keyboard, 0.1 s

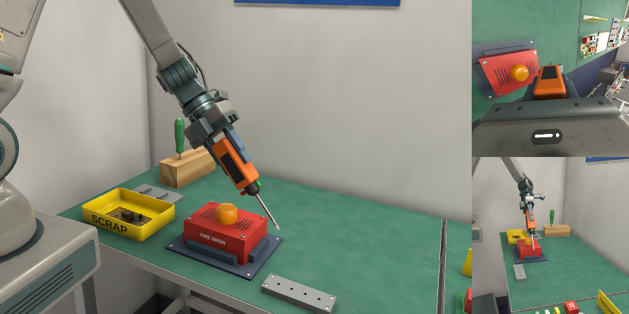R 11 288 726, 58 75 -31, 66 -66 -36, 42. Base. Camera 486, 1 35 94, 100 -4 0

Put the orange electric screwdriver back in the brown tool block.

> a5 f9 k1 l2 x10
